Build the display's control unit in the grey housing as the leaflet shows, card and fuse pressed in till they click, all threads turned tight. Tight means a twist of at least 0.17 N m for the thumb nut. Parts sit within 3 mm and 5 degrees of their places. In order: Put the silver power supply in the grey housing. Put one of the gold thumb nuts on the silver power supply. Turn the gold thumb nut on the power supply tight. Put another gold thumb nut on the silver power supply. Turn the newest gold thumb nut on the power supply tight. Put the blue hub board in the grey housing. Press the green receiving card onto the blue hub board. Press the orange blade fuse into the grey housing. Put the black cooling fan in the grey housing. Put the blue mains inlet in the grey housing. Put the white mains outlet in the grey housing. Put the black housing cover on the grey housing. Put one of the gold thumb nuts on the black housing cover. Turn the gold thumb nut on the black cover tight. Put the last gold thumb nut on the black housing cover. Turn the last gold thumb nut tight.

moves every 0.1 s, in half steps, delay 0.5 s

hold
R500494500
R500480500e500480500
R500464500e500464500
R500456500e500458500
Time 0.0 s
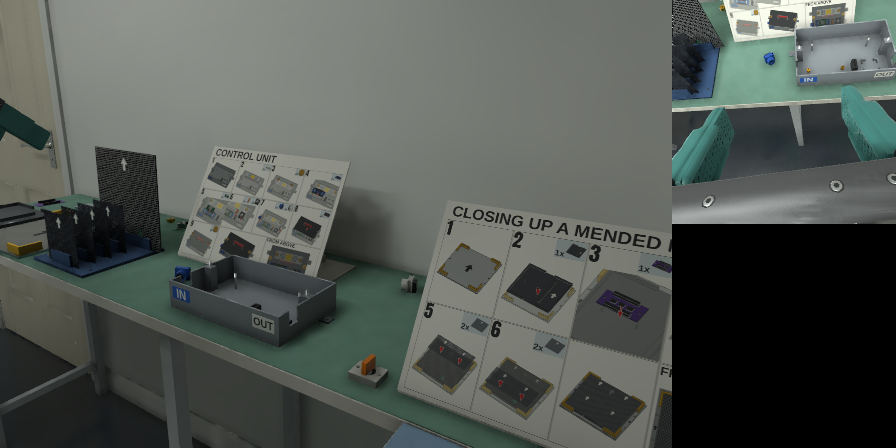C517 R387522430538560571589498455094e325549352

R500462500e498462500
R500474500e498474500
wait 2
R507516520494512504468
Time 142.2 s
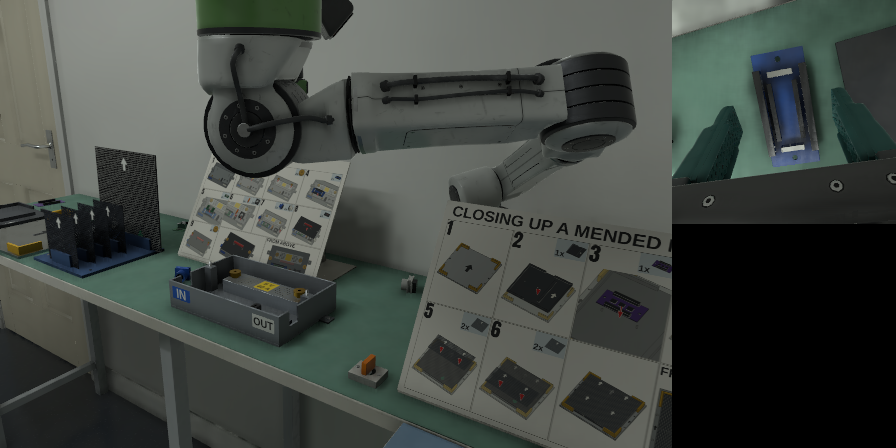C517 R574604483521594528580500439079e571506397

R500498500500500500460
R500500500500500500460
R500500500500500500460
hold
R500498500500500500460
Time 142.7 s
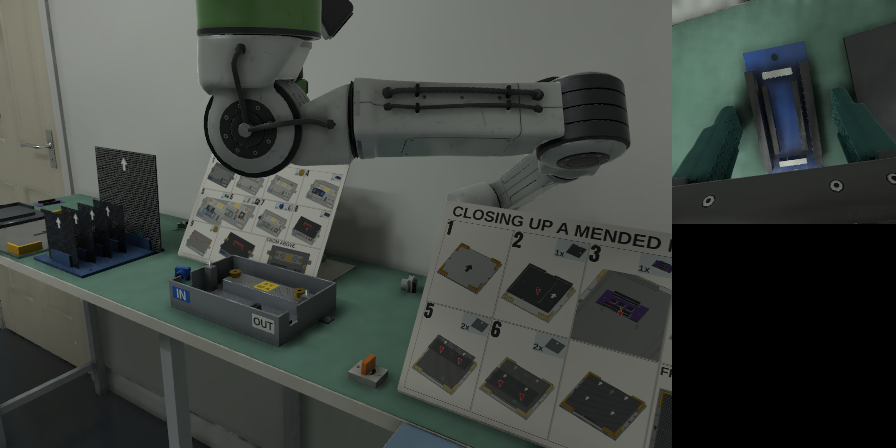C517 R574609484521594528580500439079e571510398

R500498500500500500460
R500498500500500500460
R500500500500500500490
R500500500500500500490
R498498500500498500490
hold
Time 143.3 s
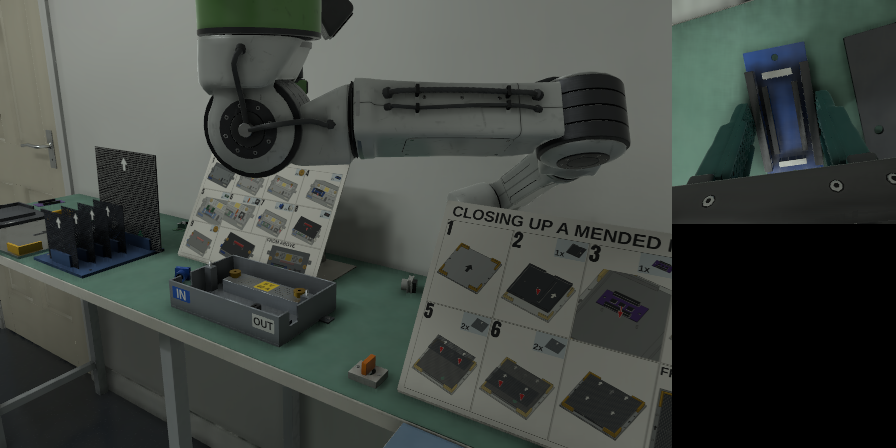C517 R574609484521594528580500439052e571510398

R500500500500500500500
hold
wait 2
R500488500
R500474500e498478498
R500460500e498466498
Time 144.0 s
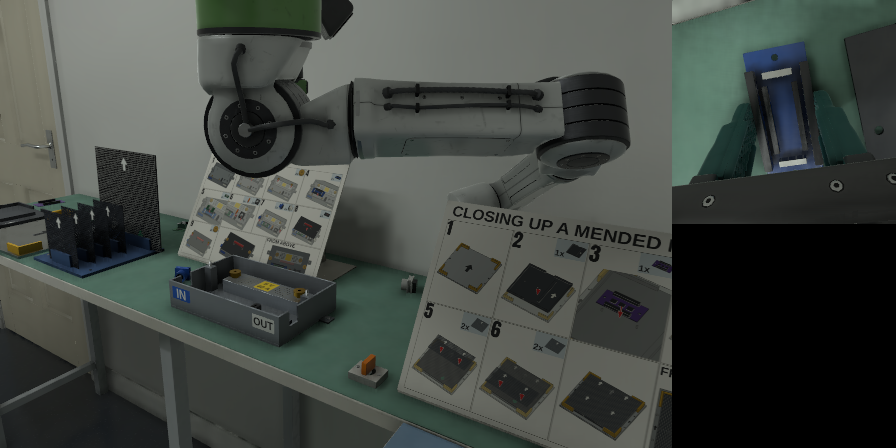C517 R574609484521594528580500440051e571510398

R496446500
R494428498
R486418498500502500500
R472408497500508500500
R458410495500514502500
R444418494500518502500
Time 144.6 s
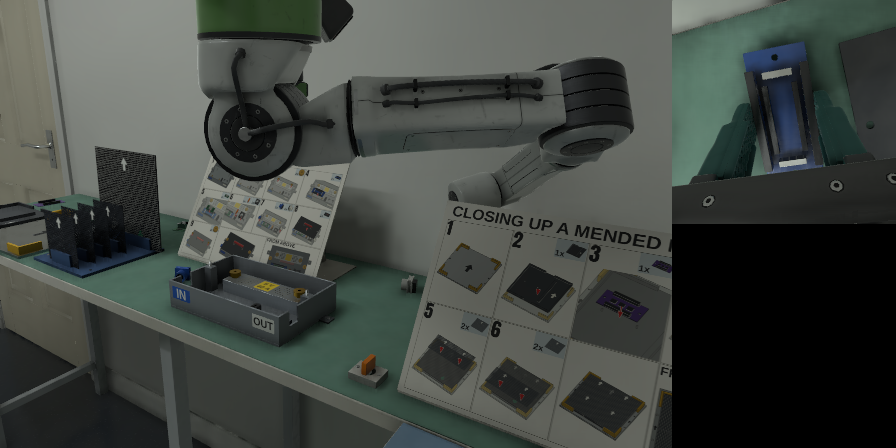C517 R574603484521594528580500440051e571506398

R432426492500520500500e488460506
R424432490498522500500e498486500
R424434486498522500500e498492506
R423434484500520500500e498490508
R425434484500518500500e498490514
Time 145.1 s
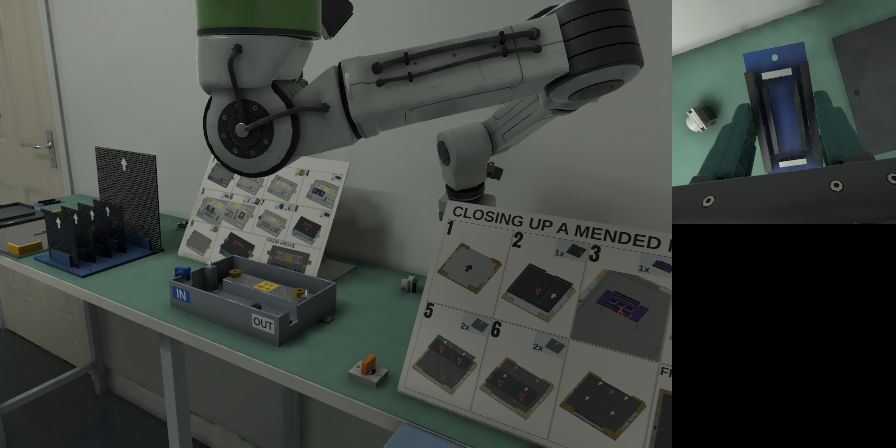C517 R566580483523594527575500434051e568490394

R442446486500512500500e496486514
R458464489500508500500e498494514
R478482495e500502508
R492494498e500504504
hold
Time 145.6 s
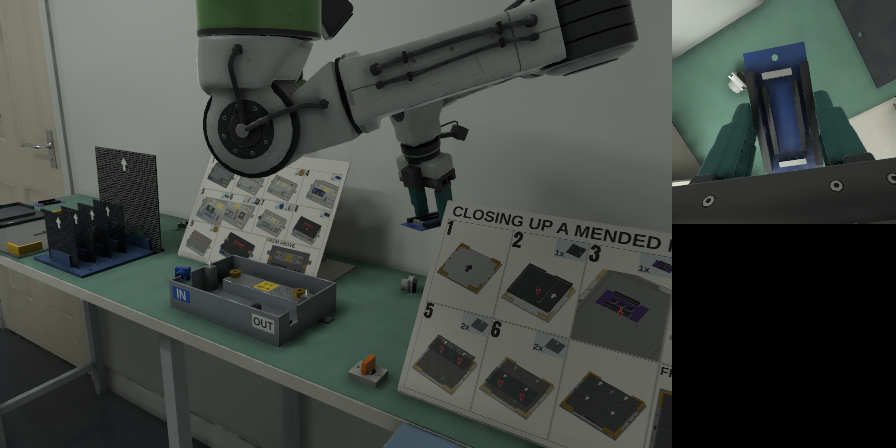C517 R546561479528594522561500421051e566484396

hold
hold
hold
B499501500
B497503500
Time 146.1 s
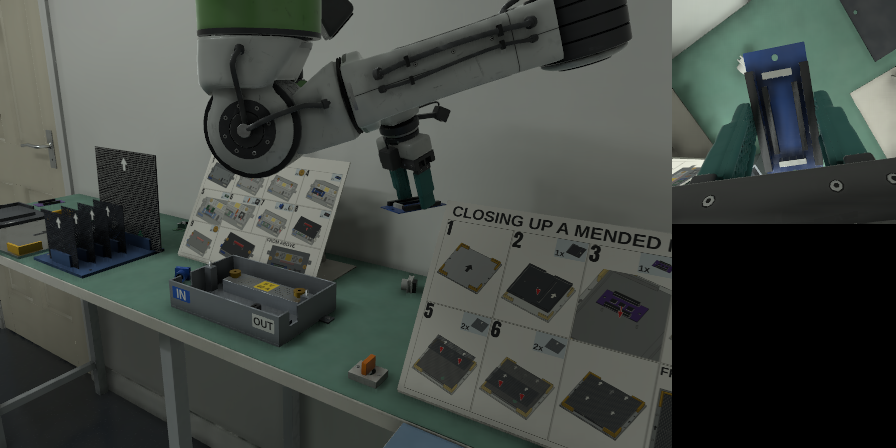C517 R538555477529594520557500418051e566482398

B494507500
B491511500
B488514500
B485518500
B482521500
B480524500
B477527500
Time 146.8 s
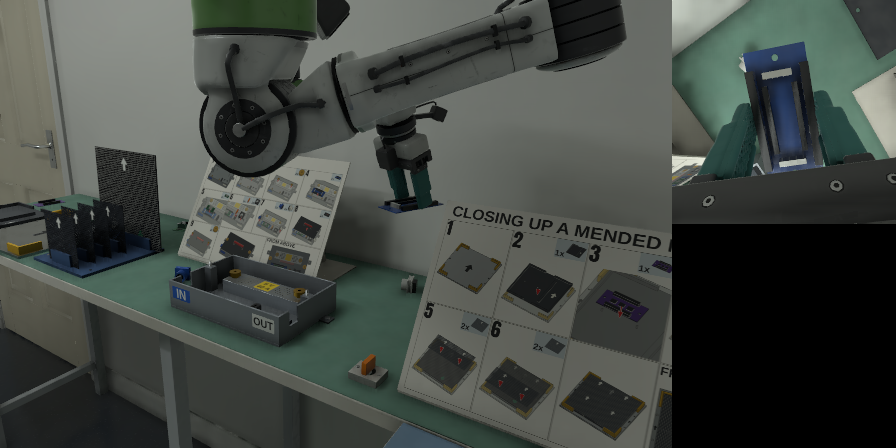C517 R536555478529594520557500418051e564482399

B474530500
R498498500 B472533500
B470535500
B469537500
B467539500
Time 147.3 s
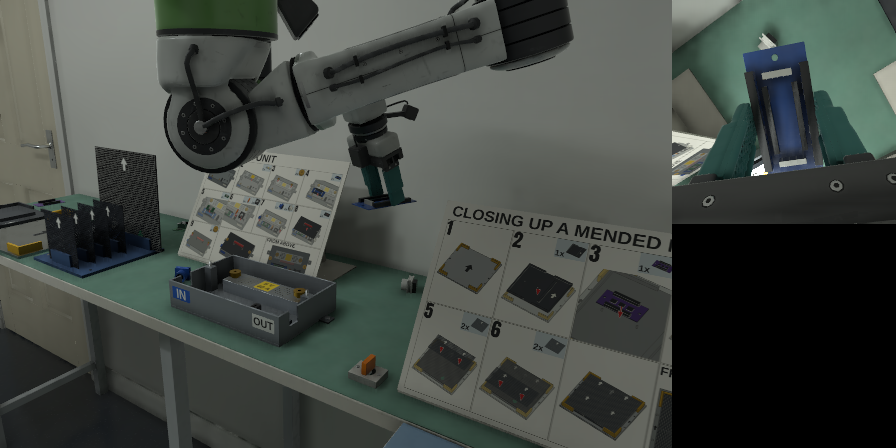C517 R524555484529594520557500418051e551482404

B466540500
B465541500
B465541501
B465542501
B464542500
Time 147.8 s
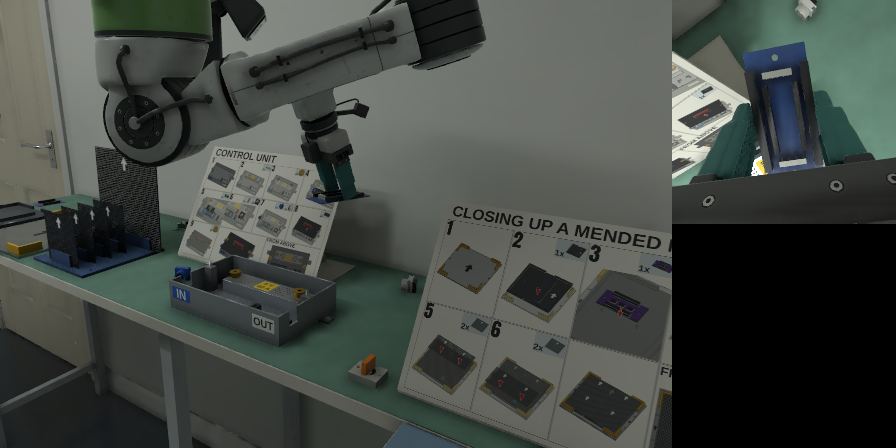C517 R501555493529594520557500418051e528482414

B464542500
B465541500
B466540500
B467539500
B469537500
